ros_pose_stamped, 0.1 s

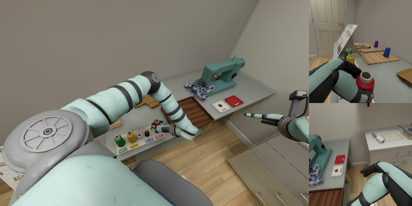R 470 -169 339, 45 59 -67, 49 -79 -36, 81, tips 13 -10 103, 18 89 104, 3 90 105. L 354 208 126, 46 63 -63, 81 -59 0, 35, tips 13 -15 105, 18 -62 105, 4 -63 105. Base. Head 32 47. Camera 83 41 683, 55 36 -76, 53 -85 -2
right_pose: {position: {x: 0.4698, y: -0.1692, z: 0.3393}, orientation: {x: -0.896, y: -0.185, z: -0.305, w: 0.266}}
right_gripper: {position: 0.0806}
right_thumb: {thumb_x: 0.0126, thumb_y: -0.0103, thumb_z: 0.1033}
right_index: {index_x: 0.0178, index_y: 0.0890, index_z: 0.1043}
right_middle: {middle_x: 0.0034, middle_y: 0.0896, middle_z: 0.1053}
left_pose: {position: {x: 0.3537, y: 0.2083, z: 0.1261}, orientation: {x: -0.803, y: -0.411, z: -0.384, w: 0.196}}
left_gripper: {position: 0.0351}
left_thumb: {thumb_x: 0.0135, thumb_y: -0.0145, thumb_z: 0.1046}
left_index: {index_x: 0.0180, index_y: -0.0619, index_z: 0.1051}
left_middle: {middle_x: 0.0036, middle_y: -0.0625, middle_z: 0.1054}
base: {forward: 0.0000, left: 0.0000, turn_left: 0.000}
head: {pan: 0.558, tilt: 0.819}

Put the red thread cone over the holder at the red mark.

right_pose: {position: {x: 0.4699, y: -0.1694, z: 0.3393}, orientation: {x: -0.896, y: -0.185, z: -0.305, w: 0.265}}
left_pose: {position: {x: 0.3542, y: 0.2083, z: 0.1069}, orientation: {x: -0.803, y: -0.411, z: -0.385, w: 0.195}}
left_gripper: {position: 0.0203}
left_thumb: {thumb_x: 0.0147, thumb_y: -0.0353, thumb_z: 0.0996}
left_index: {index_x: 0.0170, index_y: -0.0499, index_z: 0.1022}
left_middle: {middle_x: 0.0040, middle_y: -0.0545, middle_z: 0.1032}
base: {forward: 0.0001, left: -0.0001, turn_left: 0.000}
